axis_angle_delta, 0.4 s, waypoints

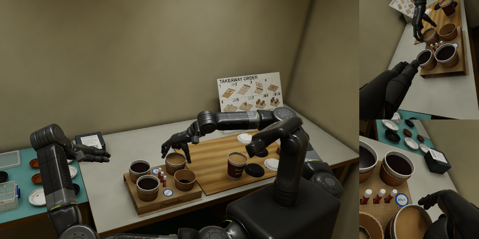R 554 3 109, 0 0 -100, 75 66 0, 96, tips 15 -10 124, 24 104 125, 6 103 125, -10 40 66, -21 39 59. L 502 399 220, 0 0 -100, -43 90 0, 30, tips 56 -104 75, 26 -143 96, 4 -153 102, -18 -145 97, -40 -123 85. Base. Camera -311 611 933, 70 -49 -51, -54 -84 7

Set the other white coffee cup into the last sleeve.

right position: -2.6 -4.8 3.9; thumb: 0.0 -0.2 0.0; index: 0.0 0.1 0.0; middle: 0.0 0.2 0.0; ring: 0.0 0.0 0.0; little: 0.1 0.0 -0.1
left position: 0.0 0.0 0.0; rotation: 0.98 -0.17 -0.05 0.1; gripper: 2.9; thumb: 0.0 0.0 0.0; index: 0.0 0.0 0.0; middle: 0.0 0.0 0.0; little: 0.1 0.0 0.0
base: -0.1 0.0 0.0
